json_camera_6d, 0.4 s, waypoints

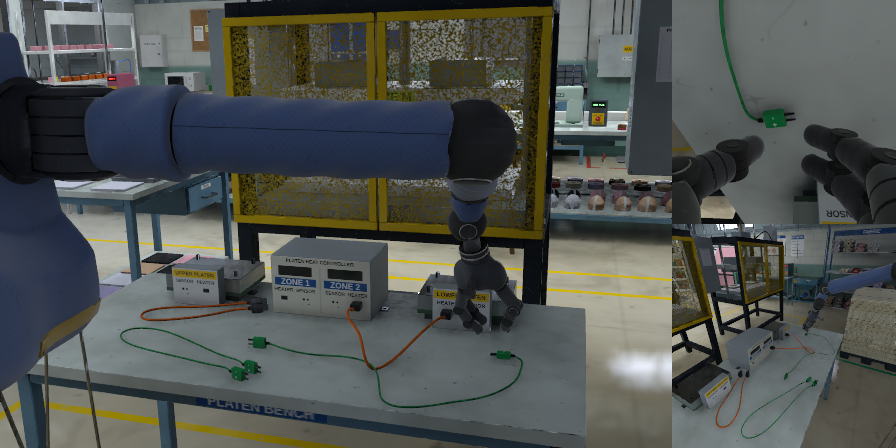R 339 214 1608, 29 83 48, -84 -2 54, 35, tips 0 -30 176, 15 28 178, -15 28 178. Base. Camera 700, -3 -97 -24
{"arm": {"position": [0.339, 0.214, 1.608], "rotation": [-0.457, 0.563, -0.689, -0.842, -0.022, 0.540], "gripper": 0.035, "thumb": [0.000, -0.030, 0.176], "index": [0.015, 0.028, 0.178], "middle": [-0.015, 0.028, 0.178]}, "base": [0.000, 0.000, 0.000]}

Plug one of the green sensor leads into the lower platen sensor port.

{"arm": {"position": [0.351, 0.221, 1.610], "rotation": [-0.053, 0.521, -0.852, -0.995, 0.041, 0.087], "gripper": 0.036, "thumb": [0.000, -0.030, 0.176], "index": [0.015, 0.028, 0.179], "middle": [-0.015, 0.028, 0.178]}, "base": [0.000, 0.000, -0.001]}
